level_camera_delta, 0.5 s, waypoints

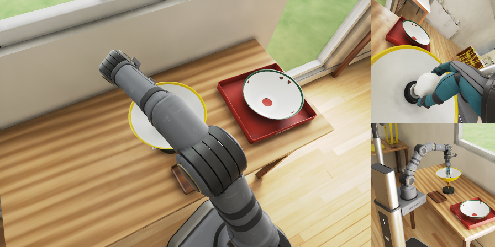R -42 589 351, 0 100 0, 99 0 -13, 65, tips 13 0 105, 20 77 105, 5 77 105. Base. Camera 797, 1 88 47, 100 -1 0

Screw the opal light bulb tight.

R500500500501359500504t500498500i500502500m501502500 B500500500
